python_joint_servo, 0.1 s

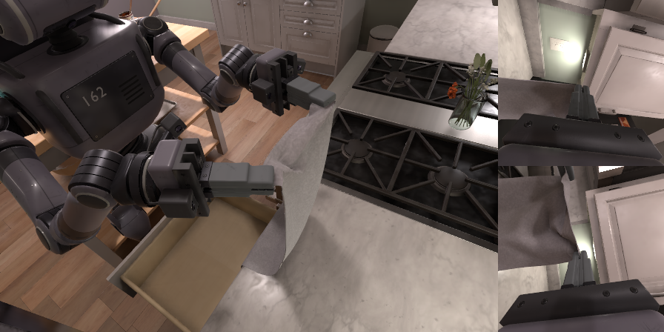R joints 65 11 -18 77 -140 48 -96, 707 -132 1282, 88 48 -3, 2 1 100, 2. L joints 63 -7 -22 75 -2 -44 -72, 707 39 1280, 96 -27 5, -5 2 100, 2. Torso joints 418. Camera 833 -293 1537, -45 50 -74, 83 55 -13
right.servo_j([1.135, 0.188, -0.319, 1.345, -2.443, 0.840, -1.677])
right.gripper.move(0.002)
left.servo_j([1.097, -0.118, -0.385, 1.315, -0.034, -0.775, -1.253])
left.gripper.move(0.002)
torso.move(0.418)

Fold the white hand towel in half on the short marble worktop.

right.servo_j([1.231, 0.179, -0.312, 1.327, -2.449, 0.902, -1.643])
right.gripper.move(0.000)
left.servo_j([1.175, -0.122, -0.376, 1.314, -0.003, -0.814, -1.264])
left.gripper.move(0.000)
